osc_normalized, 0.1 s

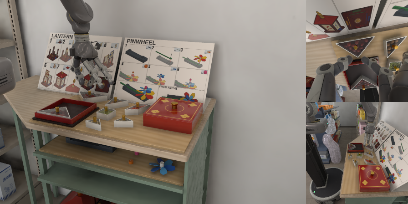R 593 -66 106, 0 1 -100, -37 -93 -1, 25, tips 0 -25 176, 30 124 157, 0 23 178, -30 124 157. Camera -474 -620 480, 90 21 -37, 23 -97 0

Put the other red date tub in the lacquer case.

[0.038, -0.005, -0.021, -0.002, 0.000, 0.011, 0.67, 0.000, 0.000, 0.000, 0.000, 0.000, 0.000, 0.000, 0.000, 0.000, 0.000, 0.000, 0.000]
